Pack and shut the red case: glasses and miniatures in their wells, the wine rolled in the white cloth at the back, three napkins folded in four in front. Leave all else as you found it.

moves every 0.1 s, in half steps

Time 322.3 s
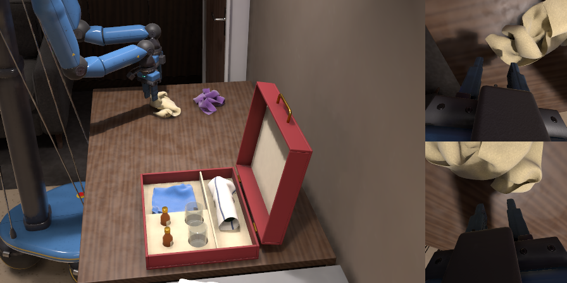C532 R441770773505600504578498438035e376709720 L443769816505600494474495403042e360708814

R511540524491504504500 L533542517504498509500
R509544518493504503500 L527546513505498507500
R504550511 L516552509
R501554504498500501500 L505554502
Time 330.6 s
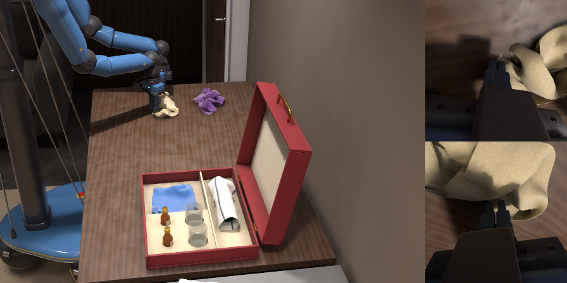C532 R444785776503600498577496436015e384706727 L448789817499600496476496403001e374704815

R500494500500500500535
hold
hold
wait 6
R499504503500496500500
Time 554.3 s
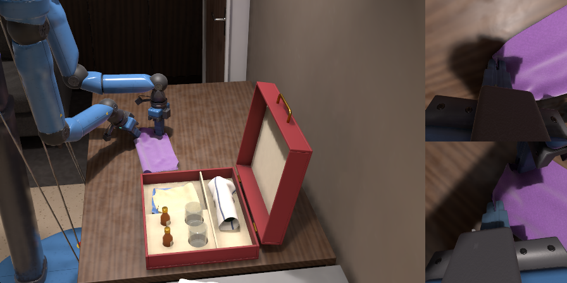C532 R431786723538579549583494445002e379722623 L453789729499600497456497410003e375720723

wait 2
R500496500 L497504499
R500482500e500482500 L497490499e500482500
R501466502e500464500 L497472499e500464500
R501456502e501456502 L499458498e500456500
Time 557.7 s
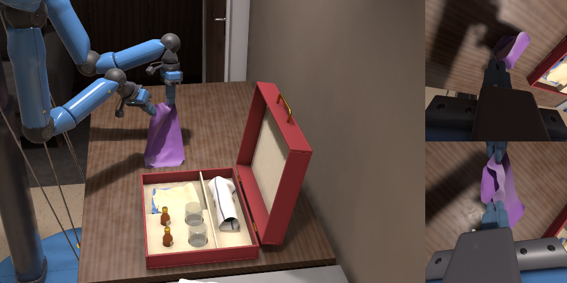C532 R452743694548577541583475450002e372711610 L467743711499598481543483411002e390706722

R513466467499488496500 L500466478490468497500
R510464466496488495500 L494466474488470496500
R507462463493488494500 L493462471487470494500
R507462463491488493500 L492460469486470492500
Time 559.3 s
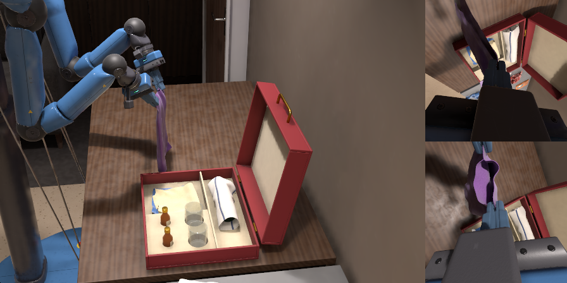C532 R459712655547577543587452490002e367711613 L462713679541583463585451483002e374710717

R505490429492494497500 L497488431494490496500
R506490431492494497500 L497488431492492497500
R506488431494494496500 L497488431492492497500
R506488431493494494500 L497488432492490497500
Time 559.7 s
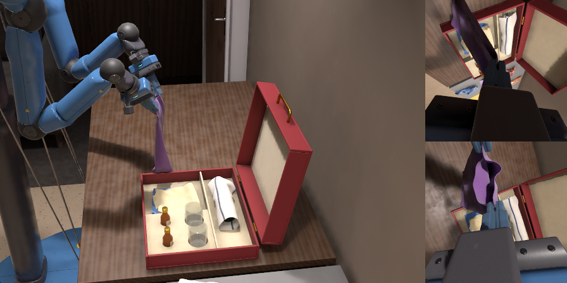C532 R460710639547577542586449496002e367711615 L461710663546580462585448492002e375710713

R506488431492494495500 L497488431492490497500
R505488429492494497500 L497488431494492496500
R505488429494494496500 L495488431494492496500
R505488429494494496500 L497488431492490497500
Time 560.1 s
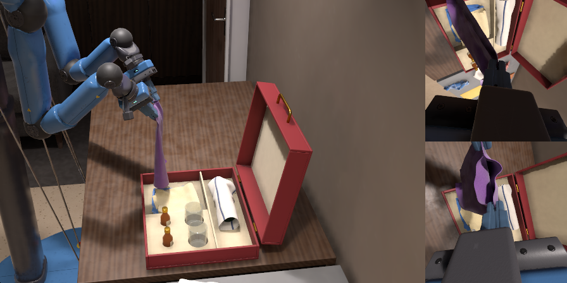C532 R461708626548577541584446502002e372711616 L460708650550578462584445499002e377709708

R506488431492494497500 L497488431492490497500
R506488431492494497500 L495488431494492496500
R504490434494494496500 L496488435494492496500
R503492447494494496500 L497490448495492498500
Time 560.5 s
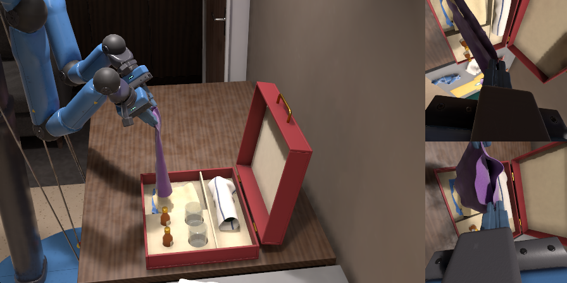C532 R462705610549578539582444509002e380711613 L459706635555574462582443508002e379707701

R503494464 L497492465495494498500
R502496482497498499500 L498494484
hold
L501500502
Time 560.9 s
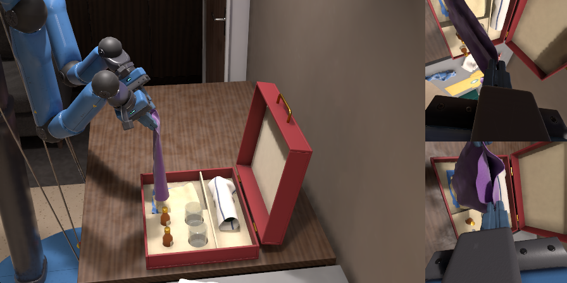C532 R463704603549578539581443513002e383711611 L459704628557572462581443512002e380706699

hold
R500500500
hold
hold
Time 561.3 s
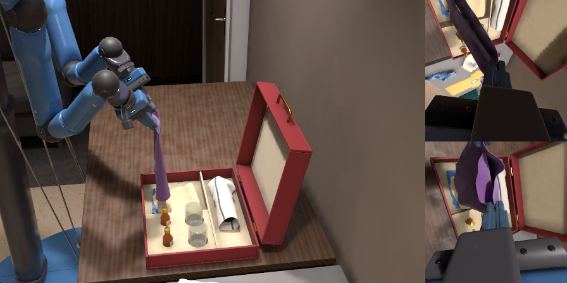C532 R463704604549578539581443513002e382711611 L459704628557572462581443512002e380706699

hold
hold
hold
hold
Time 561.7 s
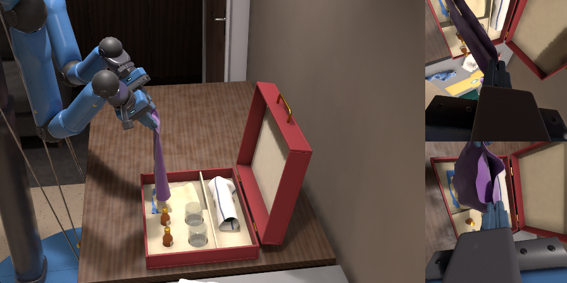C532 R463704604549578539581443513002e382711611 L459704628557572462581443512002e380706699

hold
hold
hold
hold
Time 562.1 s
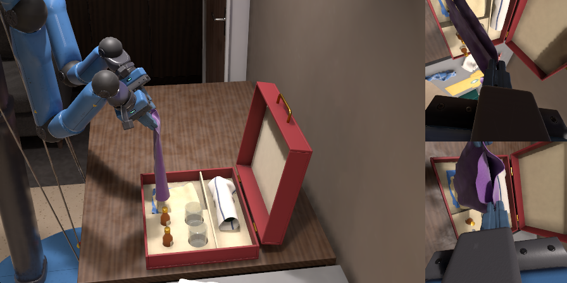C532 R463704604549578539581443513002e382711611 L459704628557572462581443512002e380706699

hold
hold
hold
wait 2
R494508496 L495508498498502501500
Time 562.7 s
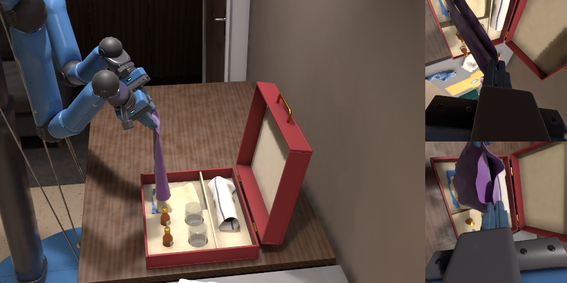C532 R463704604549578539581443513002e382711611 L459704628557572462581443512002e380706699

R488520492499500503500 L487520494495504504500
R485530489498500507500 L484530491491504505500
R485536489499500509500 L484536491491504505500
R490542491499500509500 L491542493494504507500
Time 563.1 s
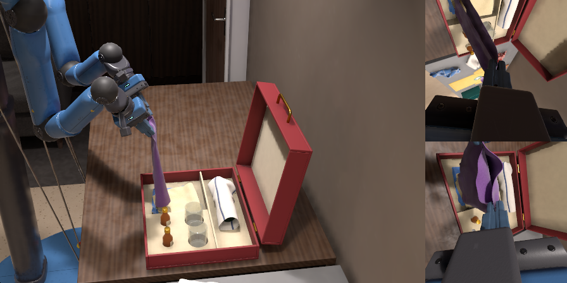C532 R460709602546580539583446513002e379711613 L457710627554572457583446513002e377708702

R500542494497500510500 L500544496495502508500
R512540498497500510500 L513542499497500510500
R524534501498500507500 L522534502499500509500
R531528503498500507500 L532526505501500508500
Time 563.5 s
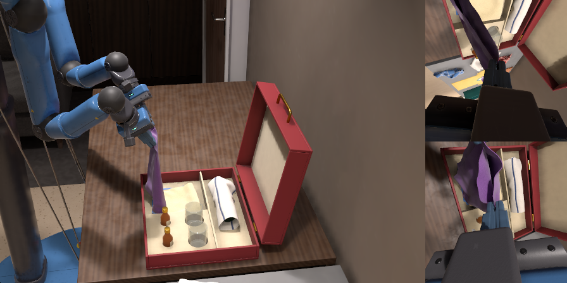C532 R462719601540583538587452514002e380711613 L458720626548575454587452513002e377708703

R536524505499500509500 L536522505501498508500
R539520506498500507500 L539520506501498508500
R541518506498500507500 L540520508501498508500
R539518506498500507500 L540520508503498507500
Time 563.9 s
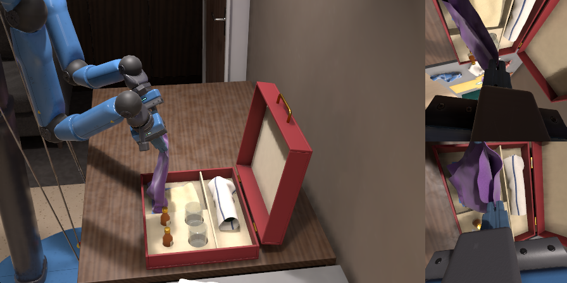C532 R471724602535586537589458514002e386711610 L467725627544578456590458514002e383706701

R539520506498500507500 L539520506503500507500
R539522506498500507500 L539520506500500506500
R538522504 L539522506500498506500
R538522504500500504500 L538522504500498506500
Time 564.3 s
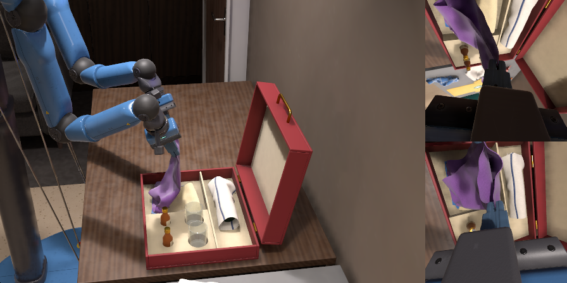C532 R480729603531588536591462515002e393710608 L476730629540581457592462514002e390703699

R538522504498500507500 L539522506500500506500
R539522506498502507500 L537524507502500506500
R539524506498502505500 L539524506502498506500
R536524505498500505500 L536524505500498506500
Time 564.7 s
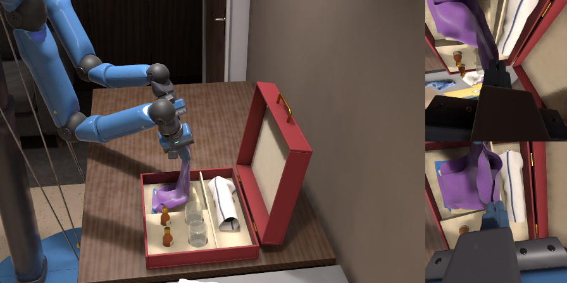C532 R488735604526590535593467514002e401708607 L484735630536583458593467514002e397699697

R536524505500500506500 L536524505500500506500
R536526505498500507500 L534526506500500506500
R534528504498500507500 L534528506499500509500
R532528505498500507500 L533528507499500509500
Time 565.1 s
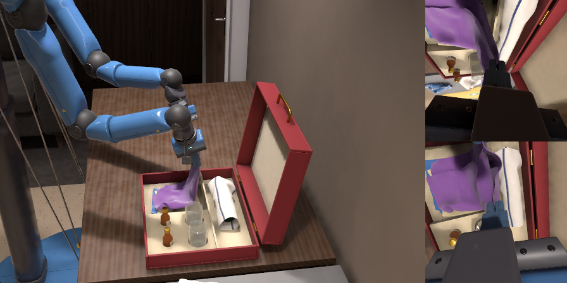C532 R496741606521591535595472515002e409705606 L492741631531585458595473514002e405694695

R532530505499500509500 L532528505498500507500
R534530504497500510500 L532530505499500509500
R531528503497500508500 L532528505499500509500
R525522503498500505500 L525522503498500507500
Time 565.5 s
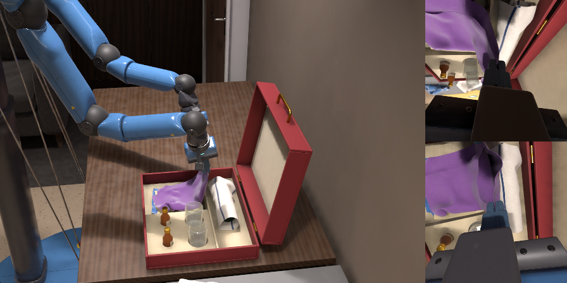C532 R504748607515593534597479515002e418701605 L500748632525587457597479514002e414687693

R516514502500500504500 L517516504
R507504502 L508506503
R500500500
hold
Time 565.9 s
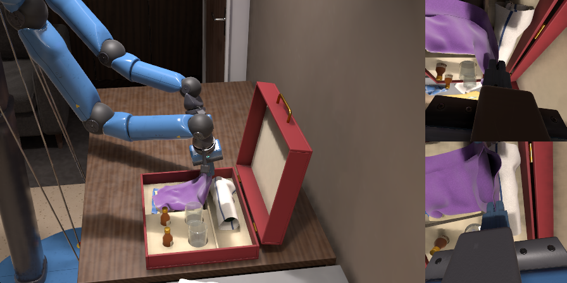C532 R506750607513593533597481515002e420700605 L502750632524587457597481514002e417683692

hold
hold
hold
R491490499501500497500 L490490497499500498500
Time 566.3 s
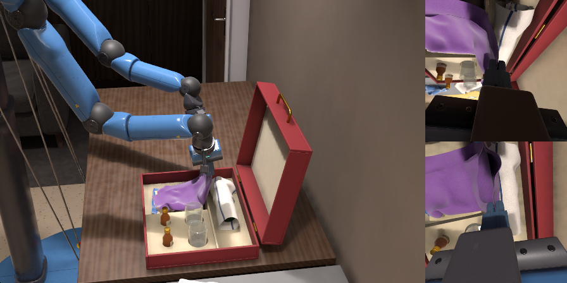C532 R506750607513593533597481515002e420700605 L502750632524587457597481515002e417683692

R480478497500500496500 L480478497500500496500
R469468497502500493500 L469468497502500493500
R462460496503500490500 L462460496501500491500
R457458495502500489500 L459460494500500489500
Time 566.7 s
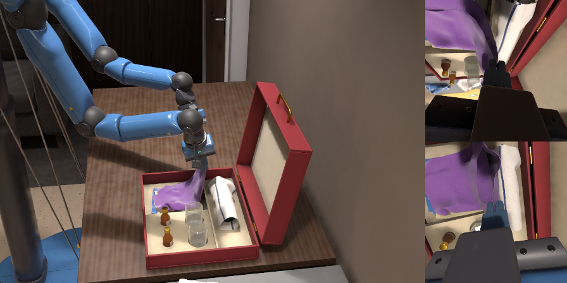C532 R501744606517592534596476515002e413703606 L497745632527586457596477514002e409691694

R460460496501500491500 L461460494502500489500
R462462496503500490500 L461460494503500490500
R462462496503500490500 L461460494501500491500
R459462494501500491500 L461462494498500490500
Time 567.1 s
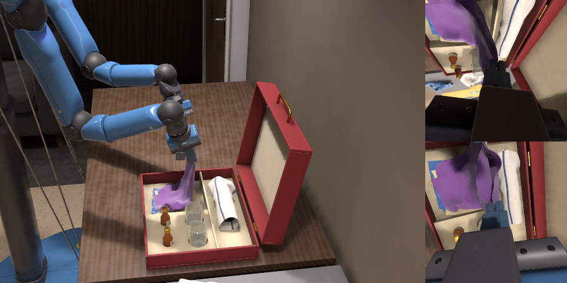C532 R491734605526590535593467514002e403707607 L487734630535584458594468514002e399698696

R459460494501500491500 L458462493498502490500
R459460494503498490500 L459462494500502489500
R459462494503498490500 L459462494500500489500
R457464495503500490500 L459462494498500490500
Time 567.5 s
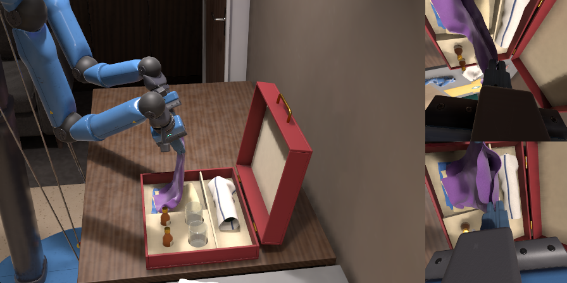C532 R482726604533587536591460514002e396709608 L478726629542580457591460514002e391702698

R459462494503500490500 L460462492498502490500
R461460494502500489500 L461462494500502489500
R462460496502500489500 L459460494502502489500
R460460496502500489500 L461458494500502489500
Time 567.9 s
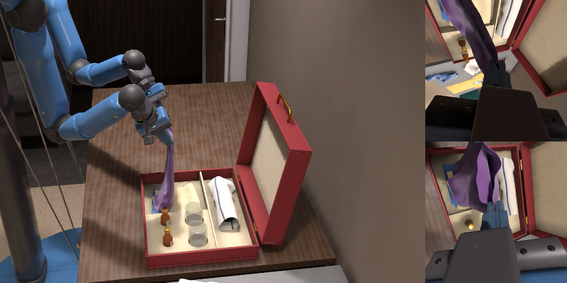C532 R474718602539584537587453513002e389711609 L470718628547577457588454513002e385705700

R462460496502500489500 L461460494500500489500
R464456495502500489500 L463456493499500487500
R468456495502498489500 L468456495502500489500
R480466497501500491500 L477464496501500491500
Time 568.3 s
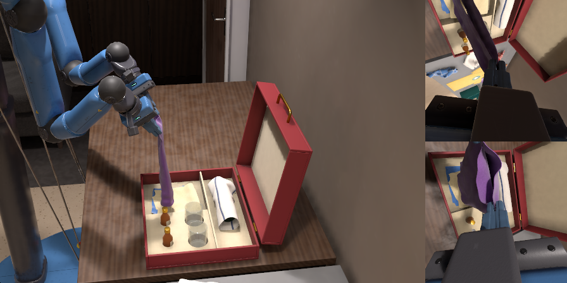C532 R465707601547579539582444513002e384711610 L461708627555572457583445513002e380706700

R489478498502500493500 L486474497500500494500
R496490500 L495488498501500497500
L499496498
R500500500
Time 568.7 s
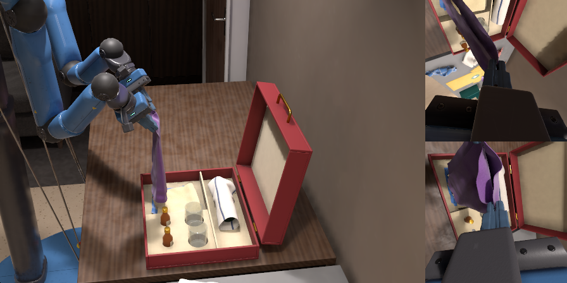C532 R463705601550577539580442512002e383711611 L459704626557570457581443512002e379706699

hold
hold
hold
hold
